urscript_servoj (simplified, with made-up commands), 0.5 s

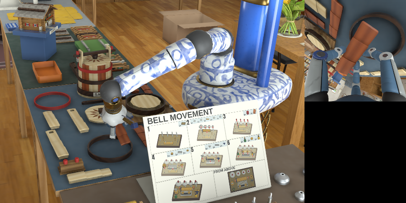R joints -31 71 -52 74 25 75 1, 534 -65 94, -38 -39 -84, 91 -34 -25, 41, tips 0 -34 146, 20 16 144, -20 16 144. Torso joints 576. Base. Camera 1390 1041 899, -61 -65 -44, -74 67 4
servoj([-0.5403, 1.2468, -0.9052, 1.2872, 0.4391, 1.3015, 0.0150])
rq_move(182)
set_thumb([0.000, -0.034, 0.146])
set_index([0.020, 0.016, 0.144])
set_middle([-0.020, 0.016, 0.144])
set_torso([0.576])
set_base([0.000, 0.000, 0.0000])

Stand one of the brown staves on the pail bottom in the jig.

servoj([-0.4481, 1.2104, -0.7788, 1.4058, -0.0024, 1.3245, -0.8389])
rq_move(209)
set_thumb([0.000, -0.022, 0.143])
set_index([0.016, 0.009, 0.142])
set_middle([-0.016, 0.009, 0.142])
